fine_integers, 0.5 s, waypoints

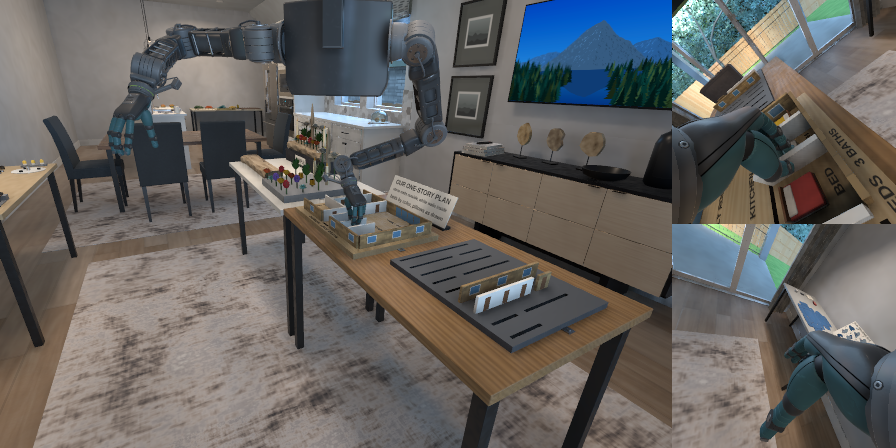R 391 -471 1207, 0 0 -100, 100 -1 0, 96, tips 15 -12 123, 21 106 124, 4 106 125, -13 107 122. L -2 72 885, -1 4 -100, -80 -60 -2, 4, tips 15 -35 124, 24 -54 125, 7 -54 125, -10 -43 56. Base. Camera 1232 196 1366, -92 -14 -37, -16 99 2
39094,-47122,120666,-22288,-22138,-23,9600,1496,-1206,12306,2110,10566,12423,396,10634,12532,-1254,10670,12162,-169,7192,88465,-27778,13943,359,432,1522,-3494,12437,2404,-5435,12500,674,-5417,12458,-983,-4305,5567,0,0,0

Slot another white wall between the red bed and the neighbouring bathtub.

39076,-47151,120681,-22288,-22138,-21,9600,1492,-1200,12307,2112,10562,12425,393,10631,12533,-1256,10666,12164,-191,7181,88434,-27776,13944,360,3596,1512,-2181,12443,2407,-7183,12488,711,-7191,12458,-982,-4086,6401,-5,-3,-1
